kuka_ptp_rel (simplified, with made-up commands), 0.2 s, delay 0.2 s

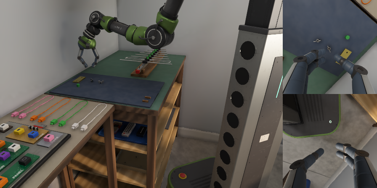R joints 0 -22 57 0 -69 0, 103 -221 554, 12 0 -99, 99 0 12, 30, tips 0 -24 146, 12 23 147, -12 23 147. L joints 36 16 88 -26 -74 -137, 481 573 914, 0 -1 -100, 20 98 -1, 20, tips 0 19 145, 12 -18 146, -12 -18 147. Torso joints 705. Base. Camera -659 724 1260, 84 -33 -42, -37 -93 0

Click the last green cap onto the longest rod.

R: PTP_REL {A1 0.11, A2 0.02, A3 -0.03, A4 -0.05, A5 0.02, A6 -0.08}
R: GRIP(30.0)
L: PTP_REL {A1 1.98, A2 1.08, A3 -5.58, A4 0.28, A5 4.91, A6 -0.02}
L: GRIP(20.4)
